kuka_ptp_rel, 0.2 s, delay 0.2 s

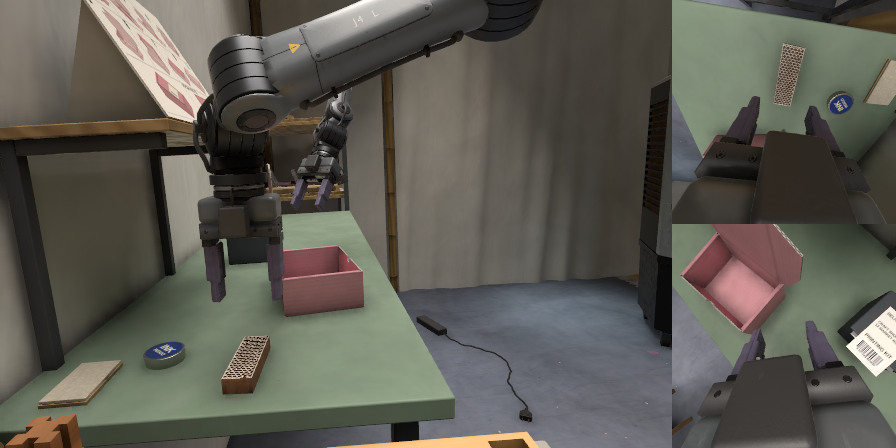R joints 40 60 -108 105 7 -14 49, 331 -198 157, 39 50 -77, 79 -61 1, 60. L joints 15 19 -19 66 -57 -63 150, 448 254 102, 1 0 -100, 99 -16 1, 66. Torso joints 662. Base. Camera 396 766 268, -13 -98 -17, -99 14 -6

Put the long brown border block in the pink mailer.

L: PTP_REL {A1 0.52, A2 0.35, A3 -1.32, A4 -2.04, A5 2.48, A6 1.72, A7 -1.87}
